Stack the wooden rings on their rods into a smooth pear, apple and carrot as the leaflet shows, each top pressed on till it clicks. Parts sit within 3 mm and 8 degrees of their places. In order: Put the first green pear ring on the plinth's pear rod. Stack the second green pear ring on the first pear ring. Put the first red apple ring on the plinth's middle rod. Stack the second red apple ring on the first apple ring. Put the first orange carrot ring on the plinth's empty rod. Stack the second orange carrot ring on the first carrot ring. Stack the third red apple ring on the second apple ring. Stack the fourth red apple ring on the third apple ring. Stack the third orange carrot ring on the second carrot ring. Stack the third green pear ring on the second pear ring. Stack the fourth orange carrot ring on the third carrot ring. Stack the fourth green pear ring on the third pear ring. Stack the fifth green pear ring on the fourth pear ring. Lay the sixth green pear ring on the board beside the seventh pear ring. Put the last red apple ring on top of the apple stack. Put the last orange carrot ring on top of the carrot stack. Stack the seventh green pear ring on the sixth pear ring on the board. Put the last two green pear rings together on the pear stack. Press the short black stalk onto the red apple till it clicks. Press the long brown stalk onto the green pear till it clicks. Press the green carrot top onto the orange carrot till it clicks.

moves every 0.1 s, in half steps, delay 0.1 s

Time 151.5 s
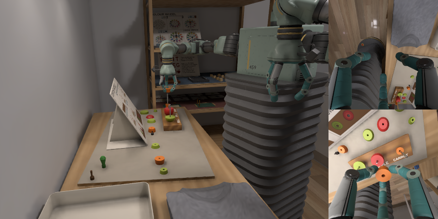C518 R502582590500600499577501564028t500478647i520512646m481510646e554525635 L581548408500600500424500435066t500541646i536479646m465480646e632511366

R511498579
R508498545
R504496516502498501500i494496498m506497498
hold
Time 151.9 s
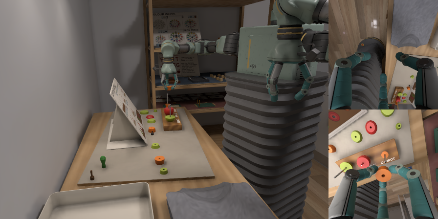C518 R504582603500600500573500568028t500478647i520512646m481510646e564526638 L581548408500600500424500435066t500541646i536479646m465480646e632511365

hold
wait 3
R504498498
hold
hold
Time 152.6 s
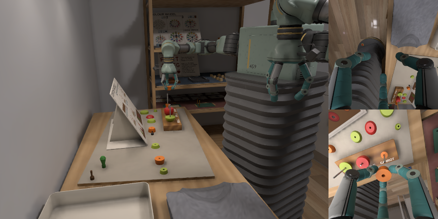C518 R504582603500600500573500568028t500478647i520512647m481511647e565526638 L581548408500600500424500435066t500541646i536479646m465480646e632511365

R504496498
hold
hold
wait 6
R490514508
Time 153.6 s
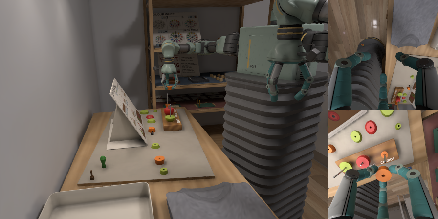C518 R504582602500600500573500568028t500478647i520512647m481511647e565526638 L581548408500600500424500435066t500541646i536479646m465480646e632511365

R482526515
R482530515
R489522510
R498516503
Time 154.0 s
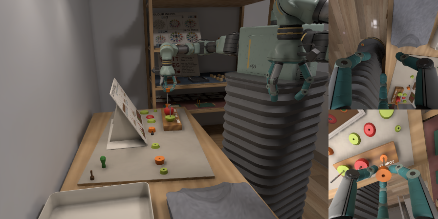C518 R501587604500600500573500569028t500478647i520512647m481511647e563526638 L581548408500600500424500435066t500541646i536479646m465480646e632511365

R502514501
R503514499
R503518499e498512499
R503530499
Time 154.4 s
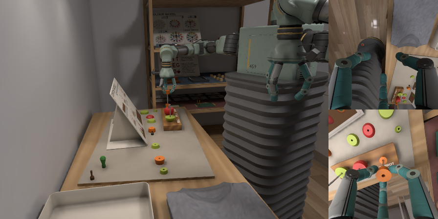C518 R501589605500600500573500568028t500478647i520512647m481511647e563526638 L581548408500600500424500435066t500541646i536479646m465480646e632511365

R503544499
R503552499
R503554499
R503554499
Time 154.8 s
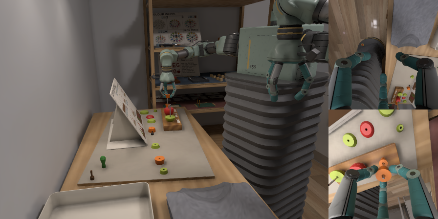C518 R501597605500600500573500569028t500478647i520512647m481511647e563528638 L581548408500600500424500435066t500541646i536479646m465480646e632511365

R503552499
R503540499
R503524499t500504498i496496498m505497498
Rt500501499i498499499m502499499
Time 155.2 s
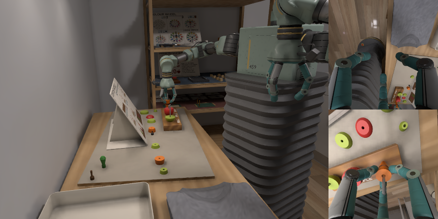C518 R501605604500600500573500568028t500478647i520512647m481511647e561529637 L581548408500600500424500435066t500541646i536479646m465480646e632511365

Rt500499500i501500500m499500500
Rt500498500i502501500m498501500
Rt500497500i503502500m497502500
Rt500496500i504502500m496502500
Rt500495500i504502500m495503500
